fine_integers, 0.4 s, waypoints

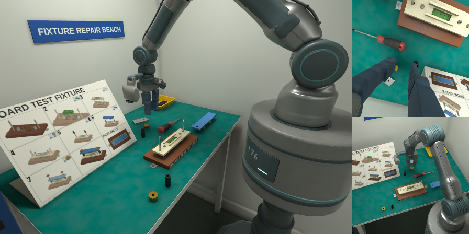R 446 -399 122, 1 0 -100, 76 65 0, 34. Base. Camera 589 408 483, -29 -85 -43, -95 32 0
44559,-39929,12197,13113,28452,2,3408,0,0,0

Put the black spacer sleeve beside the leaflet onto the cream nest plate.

47577,-38193,14069,3525,31140,9,3408,-8,-4,-3
